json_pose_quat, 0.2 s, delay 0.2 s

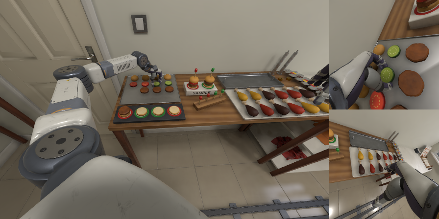R 613 -147 264, 0 0 -100, 100 0 0, 96, tips 15 -12 123, 21 106 124, 4 106 125, -13 107 122, -28 104 102. L 623 513 19, 0 0 -100, -100 6 0, 49, tips 15 -9 125, 24 -72 126, 6 -74 126, -10 -40 66, -21 -39 59. Base. Head 38 47. Camera 113 48 474, 54 42 -73, 61 -79 0
{"right": {"position": [0.613, -0.147, 0.264], "rotation": [0.000, 0.707, 0.707, 0.000], "gripper": 0.096, "thumb": [0.015, -0.012, 0.123], "index": [0.021, 0.106, 0.124], "middle": [0.004, 0.106, 0.125], "ring": [-0.013, 0.107, 0.122], "little": [-0.028, 0.104, 0.102]}, "left": {"position": [0.623, 0.513, 0.019], "rotation": [0.001, -0.685, 0.729, 0.000], "gripper": 0.049, "thumb": [0.015, -0.009, 0.125], "index": [0.024, -0.072, 0.126], "middle": [0.006, -0.074, 0.126], "ring": [-0.010, -0.040, 0.066], "little": [-0.021, -0.039, 0.059]}, "base": [0.000, 0.000, 0.000], "head": [0.658, 0.819]}

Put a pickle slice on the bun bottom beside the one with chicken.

{"right": {"position": [0.614, -0.146, 0.264]}, "left": {"position": [0.612, 0.508, 0.043], "rotation": [0.000, -0.685, 0.729, 0.001], "gripper": 0.031, "thumb": [0.015, -0.018, 0.124], "index": [0.023, -0.070, 0.125], "middle": [0.006, -0.069, 0.125], "ring": [-0.010, -0.040, 0.063], "little": [-0.020, -0.039, 0.056]}}
